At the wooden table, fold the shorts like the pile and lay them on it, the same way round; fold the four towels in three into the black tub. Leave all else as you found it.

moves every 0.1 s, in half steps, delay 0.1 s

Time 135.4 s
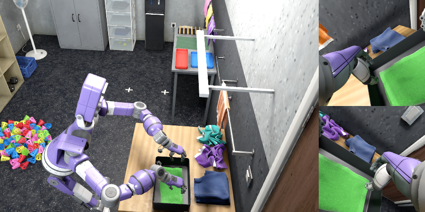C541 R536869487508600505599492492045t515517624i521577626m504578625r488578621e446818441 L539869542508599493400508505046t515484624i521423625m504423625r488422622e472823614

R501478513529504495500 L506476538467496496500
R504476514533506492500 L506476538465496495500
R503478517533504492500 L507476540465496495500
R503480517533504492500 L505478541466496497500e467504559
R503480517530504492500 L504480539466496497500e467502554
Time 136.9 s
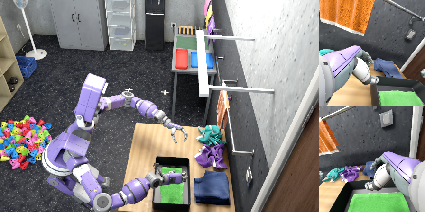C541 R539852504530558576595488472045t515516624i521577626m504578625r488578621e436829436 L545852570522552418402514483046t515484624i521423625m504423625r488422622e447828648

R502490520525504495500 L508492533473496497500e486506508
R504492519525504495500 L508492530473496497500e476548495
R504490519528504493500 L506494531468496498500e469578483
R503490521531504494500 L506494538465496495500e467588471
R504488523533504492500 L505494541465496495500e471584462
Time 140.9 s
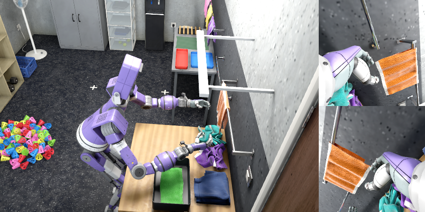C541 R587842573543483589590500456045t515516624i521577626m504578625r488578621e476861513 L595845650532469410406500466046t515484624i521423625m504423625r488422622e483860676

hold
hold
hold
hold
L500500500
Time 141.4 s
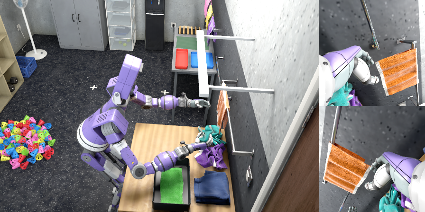C541 R587842572543483589590500456045t515516624i521577626m504578625r488578621e476861513 L595845649532469410406500466046t515484624i521423625m504423625r488422622e483860676

hold
hold
R503500501 L503500501
R517500497 L515500498
R533498497 L531500494
R551496496 L548500491
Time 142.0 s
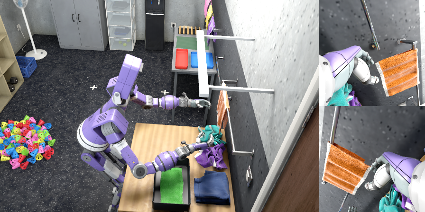C541 R590841572543483589590500456045t515516624i521577626m504578625r488578621e480858513 L598845649532469410406500466046t515484624i521423625m504423625r488422622e487859674

R561498497 L558498489
R561496497 L559496486
R556494497 L554496482
R547492501 L541492479
R536492507 L530488476
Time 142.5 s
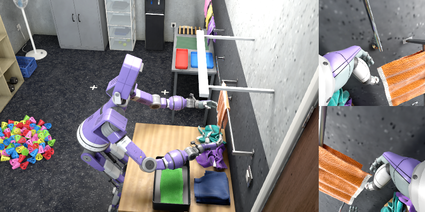C541 R605840571543483589590500456045t515516624i521577626m504578625r488578621e494845514 L612843645532469410406500466046t515484624i521423625m504423625r488422622e502849665

R528492523 L521478469
R521494536 L515470466
R515494538 L506470466
R508496530 L502476476
R503498517 L500486484
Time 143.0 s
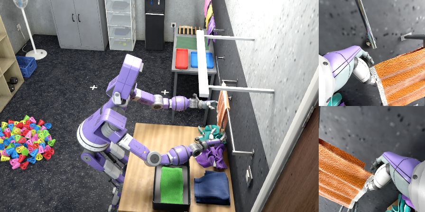C541 R610838579543483589590500456045t515516624i521577626m504578625r488578621e499843522 L615837636532470410406500466046t515484624i521423625m504423625r488422622e504849663

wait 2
R500500500
Rt500503500i500497500m500497500r500498500 Lt500496500i500502500m500503500r500503500
Rt500505500i500495500m500495500r500495500 Lt500494500i500505500m500505500r500505500
Rt500505500i500494500m500495500 Lt500494500m500505500r500505500
Rt500505500i500494500m500495500r500495500 Lt500495500i500504500m500505500r500505500
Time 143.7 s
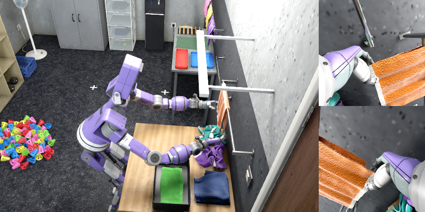C541 R610839580543483589590500456039t515520625i521573626m504574625r488575621e499843523 L615836636532469410406500466039t515480624i521426625m504426625r488426622e504849663

Rt500504500i500494500m500495500r500495500 Lt500496500i500504500m500505500r500505500
Rt500504500i500494500m500495500r500495500 Lt500496500i500504500m500505500r500505500
Rt499504500i500494500m500495500r500496500 Lt500496500i500504500m500505500r500506500
Rt499505500i500494500m500495500r500496500 Lt500496500i500504500m500505500r500506500
Rt500505500i500494500m500495500r500496500 Lt500496500i500504500m500505500r500506500
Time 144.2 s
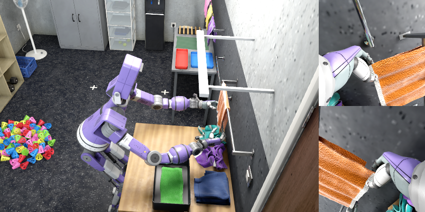C541 R610839580543483589590500456024t515526625i521564626m504567625r488568621e499843523 L615836636532469410406500466026t515474624i521432625m504434625r488434622e504849663

Rt500505500i500494500m500495500r500496500 Lt500496500i500504500m500505500r500506500
Rt500505500i500494500m500495500r500496500 Lt500496500i500504500m500505500r500506500
Rt500505500i500494500m500495500r500496500 Lt500496500i500504500m500505500r500506500
Rt500505500i500493500m500495500r500496500 Lt500495500i500504500m500505500r500506500
Rt500505500i500493500m500495500r500496500 Lt500495500i500505500m500505500r500506500
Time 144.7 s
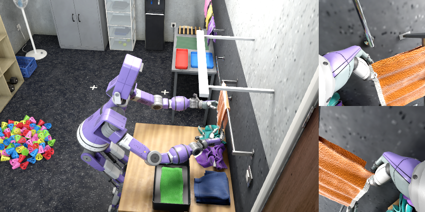C541 R610839580543483589590500456008t515533625i521555626m504559626r488561621e499843523 L615836636532469410406500466013t515468625i521438625m504442625r488443622e504849663

Rt500505500i500493498m500495500r500495500 Lt500495500i500505500m500505500r500505500
Rt500506500m500495500r500495500 Lt500495500i500505500m500505500r500506500
Rt500507500i500495499m500494500r500495500 Lt499495500i500505500m500505500r500506499
Rt500507499i500496499m500494499r500495500 Lt499495500i500505500m500506500
Rt500505498i500497499m500497499r500495500 Lt500493500i500506500m500506499
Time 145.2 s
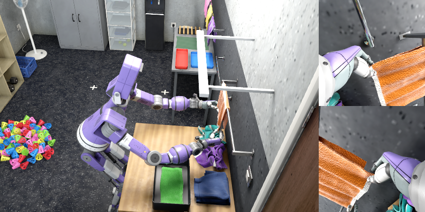C541 R610839580543483589590500456000t515537626i521552626m504551626r488554622e499843523 L615836636532469410406500466001t515462625i521445626m504448626r487452622e504849663

Rt501519493i499489496m500496497r500494500 Lt500491499i500506499
Rt503533486i498482492m500492495r500495500 Lt500496498i500507498
Rt505542478i497478489m501490494 Lt501481493i499511496m501508496
Lt503468485i498518492m501512494
Rt505539479 Lt504457478i497523489m502514492
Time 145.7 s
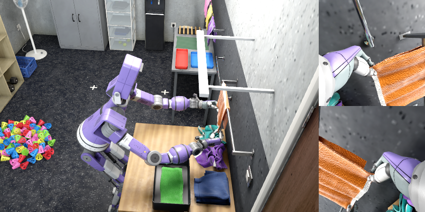C541 R610839580543483589590500456000t516539625i521551626m506550625r488547622e499843523 L615836636532469410406500466000t516463626i521448626m504451626r487453621e504849663

Lm502512493
hold
hold
hold
hold
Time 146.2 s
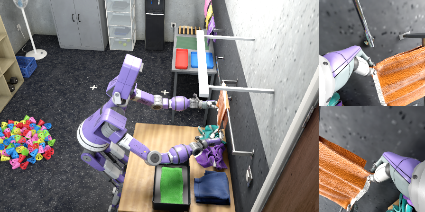C541 R610839580543483589590500456000t517540625i522551626m508550625r488547622e499843523 L615836636532469410406500466000t517460625i522448626m505452626r488453621e504849663

hold
hold
hold
hold
hold
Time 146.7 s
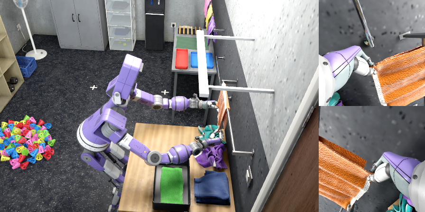C541 R610839580543483589590500456000t516540625i522551626m508550625r488547622e499843523 L615836636532469410406500466000t517460625i522448626m505452626r488453621e504849663

hold
hold
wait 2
R483498503504504502500 L483498503502498503500
R463496508505506504500 L466496506502498508500e454528548
R441492509506510506500 L446494506504498511500e437526574
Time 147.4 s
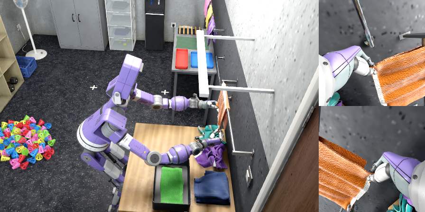C541 R608839580545483588589502455000t516540625i522551626m508550625r488547622e494850524 L613836636534471410406499465000t517460625i522448626m505452626r488453621e499852667

R430486506507512508500 L434490506505498513500e431510591
R430486499508516509500 L430486504506498515500
R433480497509516511500 L436480501507498517500
R445476497508506518500e456532547 L447476496506504522500
R454470497505496525500e485508495 L456472496504510527500
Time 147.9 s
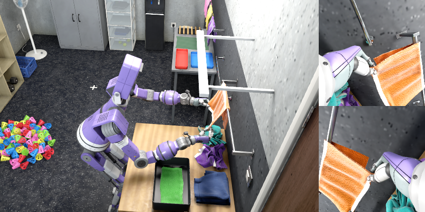C541 R591835581556483581583513445000t516539625i522551626m508550625r488547622e475870543 L597833637539481410408487463000t517460625i522448626m505452626r488453621e485843695

R466466497503490526500e508492465 L465470500504512527500
R471464498503490526500e520484456 L471470503504512527500
R476462498502490524500e528478453 L475470505503510526500
R478464499500490523500e532472456 L480470505505510525500
R480462498501490522500e535466457 L480466502505510525500i497524488
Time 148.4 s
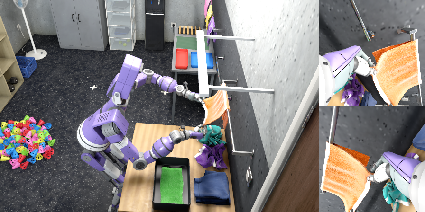C541 R582826580553493585581534452000t516539625i522551626m508550625r488547622e480866533 L588825637534492406411466471000t517459625i522447626m505453626r488453621e484811708

R482454497502488527500e542456450 L479456500505510525500e493420508
R479448496501488530500e550444450 L479450500504510527500
R478442494501488530500e550442462 L479446500506512531500
R478442494501488530500e550442478 L478442499506512531500
R475440494501488530500 L477440497505512529500
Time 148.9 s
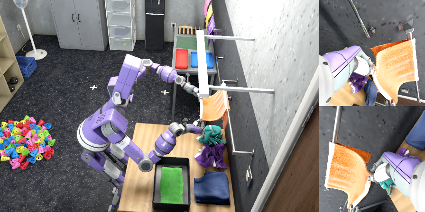C541 R576813579545504589574554461000t516539625i522551626m508550625r488547622e492852523 L582813637525504403419446477000t517459625i522447626m505453626r488453621e482795710

R475440494501488530500 L476438498504512530500
R474442495501488530500 L473440497504512530500
R469440495503488529500 L470440497504512527500
R466442494502490524500 L466442497504510523500
R462444494500492521500e524438481 L461444497503508521500
